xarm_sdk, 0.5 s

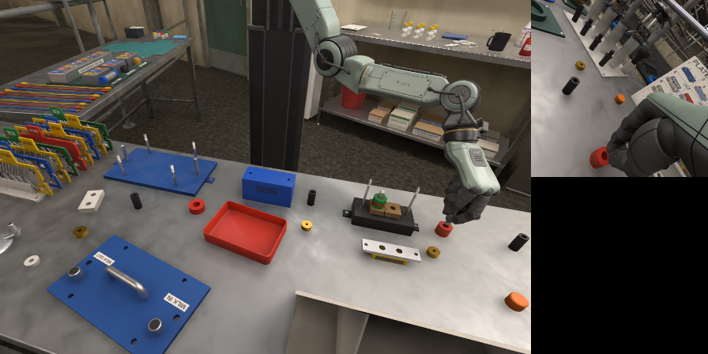R 542 538 68, 10 -12 -99, 92 39 4, 0, tips 19 47 148, 30 58 149, 7 68 150, -14 51 67. Camera 1079 192 518, -77 -16 -62, -21 98 2
arm.set_servo_cartesian([541.8, 538.0, 67.9, 177.4, 8.7, 112.9])
arm.set_gripper_position(0)
arm.move_thumb(19.4, 47.5, 148.0)
arm.move_index(30.1, 58.2, 149.4)
arm.move_middle(7.5, 68.3, 150.4)
arm.move_ring(-14.3, 51.3, 67.4)

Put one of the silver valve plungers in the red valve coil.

arm.set_servo_cartesian([541.8, 538.4, 65.0, 181.4, 6.6, 112.8])
arm.move_thumb(19.9, 53.3, 146.2)
arm.move_index(29.9, 56.9, 149.1)
arm.move_middle(7.5, 63.4, 148.4)
arm.move_ring(-14.3, 51.4, 67.3)
